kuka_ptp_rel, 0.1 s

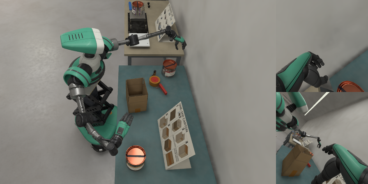R joints 59 47 -7 51 129 -114 -73, 496 -365 1081, 1 76 -64, 0 64 76, 96, tips 15 -12 123, 21 106 124, 4 107 125, -13 107 122, -28 105 102. L joints 83 53 -36 56 49 -71 7, 664 548 1091, 17 6 -98, -94 -30 -18, 35, tips 15 -22 124, 21 -72 125, 4 -72 125, -12 -72 122, -27 -74 109. Torso joints 237. Base. Camera 771 -980 2209, -20 61 -77, 94 35 4

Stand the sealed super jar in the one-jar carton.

R: PTP_REL {A1 0.07, A2 -0.04, A3 -0.06, A4 -0.08, A5 -0.05, A6 0.00, A7 -0.02}
R: GRIP(95.8)
L: PTP_REL {A1 0.06, A2 -0.08, A3 -0.02, A4 -0.18, A5 -0.02, A6 0.05, A7 -0.08}
